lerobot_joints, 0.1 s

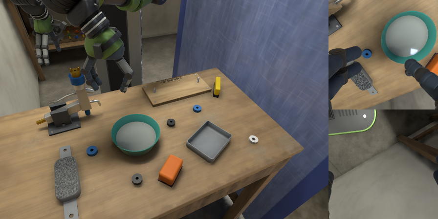R joints 0 -42 122 0 -110 0, 156 -221 106, 18 0 -98, 98 0 18, 126, tips 0 -75 146, 12 74 147, -12 74 147. L joints -30 8 98 -42 -113 -86, 472 69 208, 2 -1 -100, 21 98 0, 55, tips 0 37 146, 12 -35 147, -12 -35 147. Torso joints 816. Camera 923 180 563, -71 6 -70, 3 100 6
{"right_j1.pos": -0.4, "right_j2.pos": -42.5, "right_j3.pos": 122.4, "right_j4.pos": 0.1, "right_j5.pos": -109.7, "right_j6.pos": 0.4, "right_grip.pos": 100, "right_thumb_x.pos": 0.0, "right_thumb_y.pos": -74.9, "right_thumb_z.pos": 145.6, "right_index_x.pos": 11.5, "right_index_y.pos": 73.7, "right_index_z.pos": 146.7, "right_middle_x.pos": -11.5, "right_middle_y.pos": 73.7, "right_middle_z.pos": 146.7, "left_j1.pos": -30.4, "left_j2.pos": 8.3, "left_j3.pos": 97.9, "left_j4.pos": -41.8, "left_j5.pos": -113.0, "left_j6.pos": -86.1, "left_grip.pos": 44, "left_thumb_x.pos": 0.0, "left_thumb_y.pos": 36.8, "left_thumb_z.pos": 145.6, "left_index_x.pos": 11.5, "left_index_y.pos": -35.5, "left_index_z.pos": 146.8, "left_middle_x.pos": -11.5, "left_middle_y.pos": -35.5, "left_middle_z.pos": 146.8, "t1.pos": 816.0}

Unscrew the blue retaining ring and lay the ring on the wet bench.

{"right_j1.pos": -0.4, "right_j2.pos": -42.5, "right_j3.pos": 122.4, "right_j4.pos": 0.1, "right_j5.pos": -109.7, "right_j6.pos": 0.4, "right_grip.pos": 100, "right_thumb_x.pos": 0.0, "right_thumb_y.pos": -74.8, "right_thumb_z.pos": 145.6, "right_index_x.pos": 11.5, "right_index_y.pos": 73.6, "right_index_z.pos": 146.8, "right_middle_x.pos": -11.5, "right_middle_y.pos": 73.6, "right_middle_z.pos": 146.7, "left_j1.pos": -34.0, "left_j2.pos": 6.7, "left_j3.pos": 101.6, "left_j4.pos": -42.4, "left_j5.pos": -110.5, "left_j6.pos": -94.4, "left_grip.pos": 44, "left_thumb_x.pos": 0.0, "left_thumb_y.pos": 37.3, "left_thumb_z.pos": 145.1, "left_index_x.pos": 11.5, "left_index_y.pos": -36.0, "left_index_z.pos": 146.0, "left_middle_x.pos": -11.5, "left_middle_y.pos": -36.0, "left_middle_z.pos": 146.0, "t1.pos": 816.0}
